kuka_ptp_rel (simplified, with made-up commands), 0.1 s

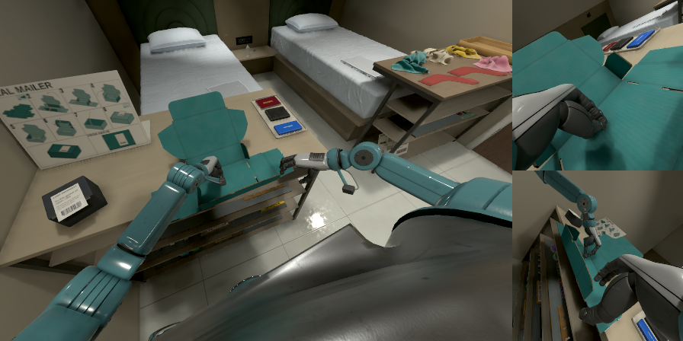R joints -25 55 13 124 81 -39 -34, 372 -297 82, 23 21 -95, 72 63 31, 58, tips 15 10 124, 21 83 125, 4 83 125. L joints 44 2 -55 76 17 -53 37, 535 -81 17, 3 -24 -97, -92 38 -12, 0, tips 14 -43 123, 20 -49 125, 5 -47 122. Torso joints 316. Base. Head -27 53. Camera 128 -32 563, 54 -27 -80, -45 -89 0

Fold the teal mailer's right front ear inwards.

R: PTP_REL {A1 -1.43, A2 -1.52, A3 -1.08, A4 -1.09, A5 0.86, A6 2.29, A7 -6.68}
R: GRIP(57.8)
